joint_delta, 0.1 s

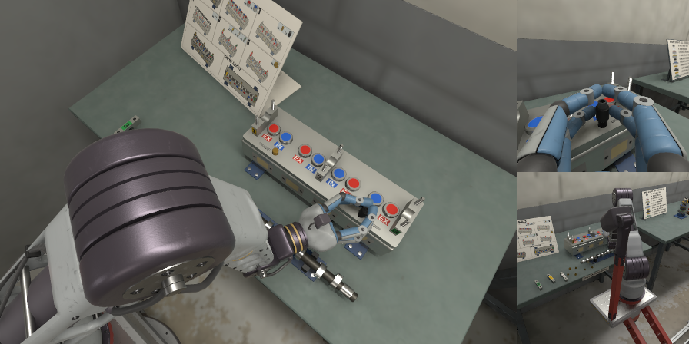R joints 25 46 128 4 -83 89, 845 -294 1042, 88 -48 -2, -48 -88 1, 0, tips 19 -7 146, 18 6 146, -18 16 147, -18 -18 147. Torso joints 470. Base. Camera 558 -249 1639, 32 28 -91, 65 -76 -1

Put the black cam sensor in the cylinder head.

R500502501500497500501t500502499i500497499m500495498r500505498
